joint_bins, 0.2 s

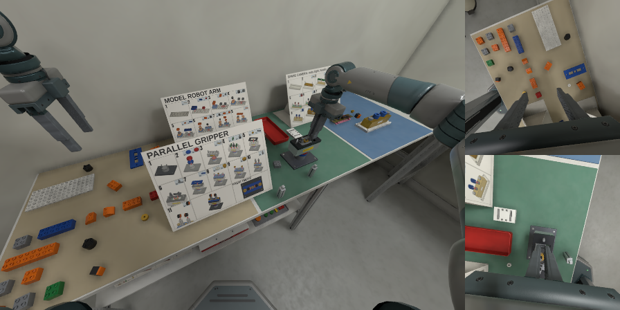R joints 93 43 -95 73 -87 88 96, 716 -361 142, 0 0 -100, -91 -42 0, 9. L joints 113 70 -92 110 -76 105 -36, 501 438 306, 0 0 -100, 98 21 0, 76. Torso joints 728. Base. Head 0 46. Camera 136 1 612, 69 0 -72, 0 -100 0

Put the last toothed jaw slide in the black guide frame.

128 128 128 128 128 128 128 57 128 128 128 128 128 128 128 151 128 128 128 128 128 128
